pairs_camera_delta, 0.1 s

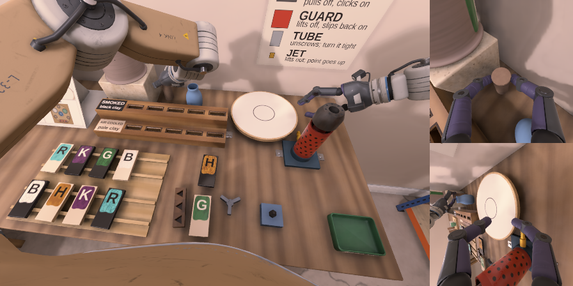R 274 -104 537, -67 10 73, 65 56 52, 36, tips 0 -26 146, 0 26 147. L -173 -218 633, -48 -14 87, 78 -52 34, 29, tips 0 23 146, 0 -22 146. Base. Camera 480, 0 -56 -83

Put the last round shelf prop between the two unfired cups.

R: position x=+0 y=+0 z=+0 grip=+1 thumb thumb_x=+0 thumb_y=+0 thumb_z=-1 index index_x=+0 index_y=+1 index_z=+0 | L: position x=+1 y=-8 z=-12 grip=-15 thumb thumb_x=+0 thumb_y=-10 thumb_z=-3 index index_x=+0 index_y=+13 index_z=-4 | base forward=+0 left=+0 turn_left=+0.0
